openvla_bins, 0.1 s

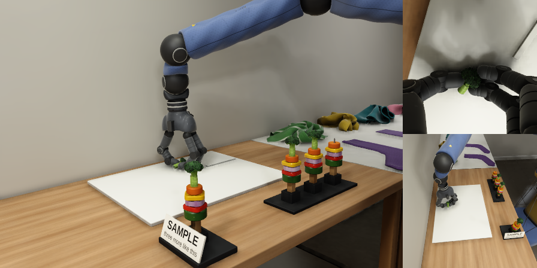R -60 102 1118, 6 98 20, 87 5 -49, 11, tips 0 -20 157, 15 20 160, -15 8 159. Camera 349, -4 -98 -21

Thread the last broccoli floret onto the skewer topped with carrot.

128 128 128 128 128 128 0 128 128 128 128 128 128 128 128 128
